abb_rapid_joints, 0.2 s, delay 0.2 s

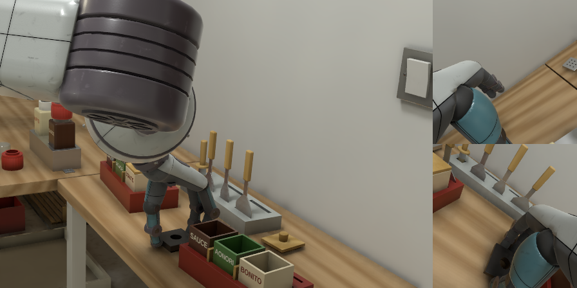R joints 118 48 -117 122 38 -60 86, 653 -117 22, -1 0 -100, 99 14 -1, 54, tips 23 20 154, 31 94 155, 6 95 155. L joints 36 70 13 119 68 -87 23, 602 500 264, 0 0 -100, -100 0 0, 119, tips 21 14 152, 30 -130 154, 6 -130 154. Torso joints 459. Base. Camera 221 -1101 516, 43 85 -29, 90 -43 7
T_ROB_R: MoveAbsJ [118.3,47.5,-116.6,122.3,38.4,-60.2,86.3], vmax, fine, tool0;
T_ROB_R: g_MoveTo 54.0;
T_ROB_R: Set_thumb [23.1,20.3,153.6];
T_ROB_R: Set_index [30.6,94.5,155.1];
T_ROB_R: Set_middle [5.8,94.9,155.3];
T_ROB_L: MoveAbsJ [35.7,70.3,13.4,119.4,67.6,-86.6,23.3], vmax, fine, tool0;
T_ROB_L: g_MoveTo 119.0;
T_ROB_L: Set_thumb [21.4,13.5,151.9];
T_ROB_L: Set_index [29.9,-129.6,153.6];
T_ROB_L: Set_middle [5.8,-130.1,154.5];
Set_torso [458.9];
Set_base [0.0,0.0,0.0];

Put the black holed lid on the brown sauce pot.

T_ROB_R: MoveAbsJ [123.2,49.0,-115.5,124.4,44.5,-61.4,83.3], vmax, fine, tool0;
T_ROB_R: g_MoveTo 39.5;
T_ROB_R: Set_thumb [23.4,28.1,152.6];
T_ROB_R: Set_index [30.2,90.7,154.8];
T_ROB_R: Set_middle [5.8,90.8,154.8];
T_ROB_L: MoveAbsJ [35.4,70.1,13.4,119.4,67.4,-86.5,23.2], vmax, fine, tool0;
Set_torso [461.3];
